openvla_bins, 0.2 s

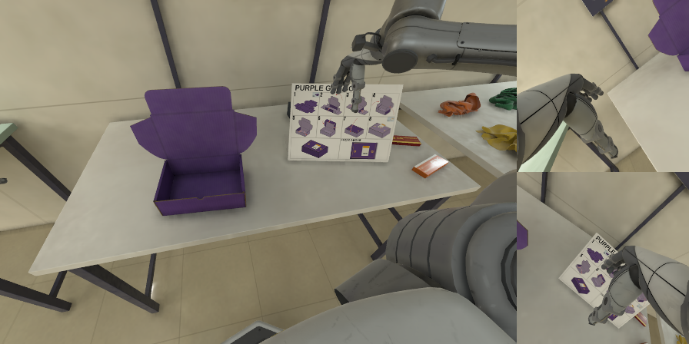R 242 -210 573, 0 70 72, -13 -71 69, 94, tips 10 -5 134, 25 106 136, 7 106 136, -11 106 131. L -661 82 499, -2 24 97, 3 97 -24, 104, tips 9 11 133, 25 -113 135, 6 -113 136, -12 -113 132. Base. Head -27 46. Camera 1387, 0 -69 -72

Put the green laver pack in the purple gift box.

128 128 128 128 128 128 233 128 128 128 128 128 128 128 128 128 128 128 128 128 128 128 128 128 128 255 128 128 128 128 128 128 128 128 128 128 128 128 121 84 134 128 128
